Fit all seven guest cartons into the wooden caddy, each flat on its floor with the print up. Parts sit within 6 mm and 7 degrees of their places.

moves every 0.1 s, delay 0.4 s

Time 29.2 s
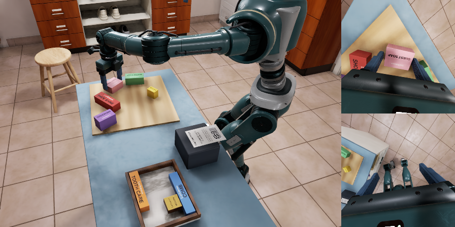C540 R527601577501600500548500588110e585561621 L439667493500600500558500581076e490596440

L500500500500500500493
L500500500500500500504
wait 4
L500490500
L501480498500501500500
L504468488500502500500
L509464475500504500500
L513469461500505500500
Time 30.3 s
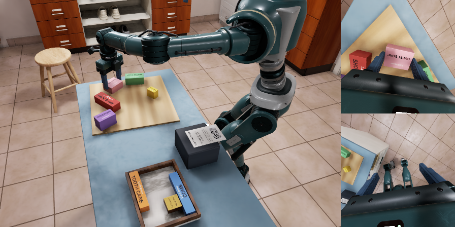C540 R527601577501600500548500588110e585561621 L439667493500600500558500581068e490596440

L517480452500505499500e522494456
L519489447500505499500e526497455
L519494446500505499500
L519497446500506500500
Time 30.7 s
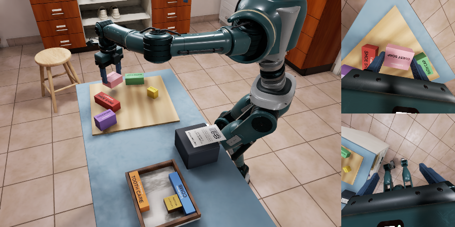C540 R527601577501600500548500588110e585561621 L442654486499600500562501579068e494591429

L519498446500506500500
L519499446500506500500
L519500446499506499500
L519500446499506499500
